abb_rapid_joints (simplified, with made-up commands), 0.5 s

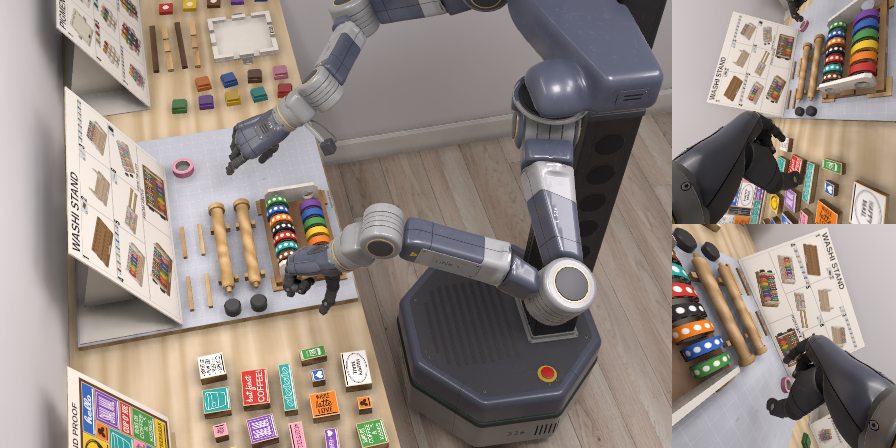R joints 16 65 -79 86 18 -74 36, 602 -16 111, 32 -28 -91, 87 46 17, 41, tips 15 9 124, 15 85 125, 7 44 74, -10 40 63, -22 39 57. L joints 77 73 -74 97 75 -65 -33, 521 369 162, 22 26 -94, -75 66 0, 34, tips 15 -13 124, 15 -80 126, 6 -44 74, -10 -40 66, -21 -39 60. Torso joints 545. Base. Camera 578 1304 1476, -8 -64 -77, -99 14 -2
T_ROB_R: MoveAbsJ [15.6,65.3,-79.2,85.7,18.3,-73.8,35.6], v10, fine, tool0;
T_ROB_R: g_MoveTo 40.6;
T_ROB_R: Set_thumb [14.8,8.5,124.0];
T_ROB_R: Set_index [14.9,84.7,125.3];
T_ROB_R: Set_middle [6.7,43.6,73.5];
T_ROB_R: Set_ring [-10.0,40.1,63.0];
T_ROB_R: Set_little [-21.7,39.1,56.9];
T_ROB_L: MoveAbsJ [77.1,72.7,-74.5,96.8,75.1,-65.4,-33.1], v10, fine, tool0;
T_ROB_L: g_MoveTo 33.9;
T_ROB_L: Set_thumb [15.1,-12.9,124.4];
T_ROB_L: Set_index [14.8,-80.1,125.6];
T_ROB_L: Set_middle [6.4,-43.6,73.9];
T_ROB_L: Set_ring [-9.6,-40.3,65.9];
T_ROB_L: Set_little [-21.0,-38.7,59.6];
Set_torso [545.1];
Set_base [0.0,0.0,0.0];

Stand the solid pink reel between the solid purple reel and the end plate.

T_ROB_R: MoveAbsJ [20.4,69.8,-89.5,66.0,18.0,-44.6,9.2], v300, fine, tool0;
T_ROB_R: g_MoveTo 40.5;
T_ROB_R: Set_thumb [14.9,9.2,124.0];
T_ROB_R: Set_index [15.0,84.9,125.3];
T_ROB_R: Set_middle [6.7,43.6,73.7];
T_ROB_R: Set_ring [-10.0,40.0,65.6];
T_ROB_R: Set_little [-20.7,39.1,58.9];
T_ROB_L: MoveAbsJ [77.2,72.7,-74.4,96.8,75.2,-65.5,-33.2], v10, fine, tool0;
T_ROB_L: g_MoveTo 33.7;
T_ROB_L: Set_thumb [15.0,-13.0,124.4];
T_ROB_L: Set_index [15.2,-80.7,125.6];
T_ROB_L: Set_middle [6.4,-43.1,73.7];
T_ROB_L: Set_ring [-9.6,-40.3,66.1];
T_ROB_L: Set_little [-20.8,-38.7,59.6];
Set_base [0.2,0.2,0.0];
